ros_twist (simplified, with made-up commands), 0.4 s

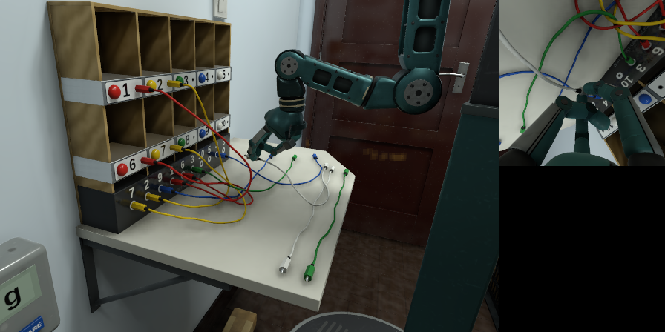R 350 112 79, 55 13 -83, 79 25 56, 20, tips 0 30 106, 10 6 151, -11 6 151. Base. Camera -150 751 353, 60 -72 -35, -76 -65 4

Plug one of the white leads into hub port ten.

twist: {linear: {x: 0.161, y: 0.116, z: -0.047}, angular: {x: 0.70, y: 0.41, z: 0.17}}
gripper: {position: 0.018}
thumb: {thumb_x: 0.000, thumb_y: 0.000, thumb_z: 0.000}
index: {index_x: 0.000, index_y: 0.000, index_z: 0.000}
middle: {middle_x: 0.000, middle_y: 0.000, middle_z: 0.000}
cmd_vel: {linear: {x: 0.000, y: 0.000}, angular: {z: 0.000}}
